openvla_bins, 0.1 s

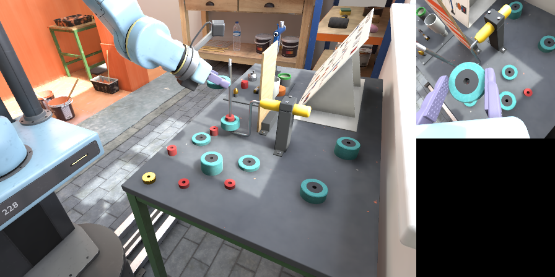R 32 -126 579, 78 27 57, 38 52 -77, 54. Camera 452, -5 -81 -58

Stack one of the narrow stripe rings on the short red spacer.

127 114 134 128 124 125 157
